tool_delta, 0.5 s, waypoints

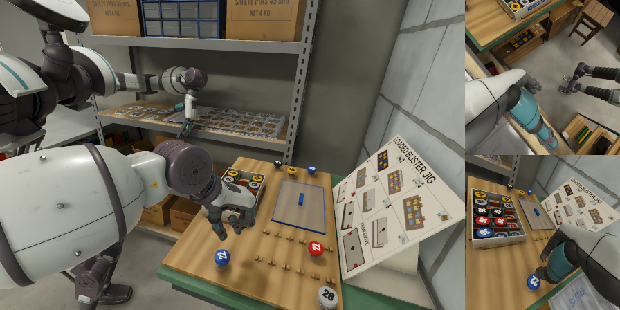R 11 406 408, -2 100 4, 90 0 44, 9, tips 21 37 153, 23 79 155, 8 54 93. L -280 368 1078, -73 67 13, -52 -67 52, 119, tips 21 14 152, 30 -130 154, 6 -130 154. Base. Camera 1352, 2 44 90, 100 -4 0

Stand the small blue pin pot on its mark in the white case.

R458474498500500500500t500500500i500500500m500500500 L500500500500500500500 B500500500
